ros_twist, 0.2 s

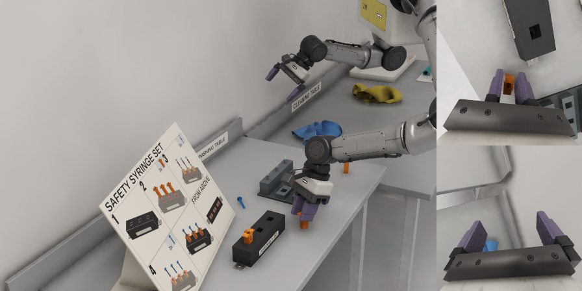R 314 -238 151, 67 0 -74, 58 -62 52, 94. L 384 401 44, 33 14 -93, 38 -93 0, 25. Base. Camera 682 1614 837, -7 -90 -43, -99 10 -5

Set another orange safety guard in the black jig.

right_twist: {linear: {x: 0.000, y: 0.000, z: 0.000}, angular: {x: 0.00, y: 0.00, z: 0.00}}
right_gripper: {position: 0.094}
left_twist: {linear: {x: 0.000, y: 0.000, z: 0.000}, angular: {x: 0.00, y: 0.00, z: 0.02}}
left_gripper: {position: 0.011}
cmd_vel: {linear: {x: 0.000, y: 0.000}, angular: {z: 0.00}}
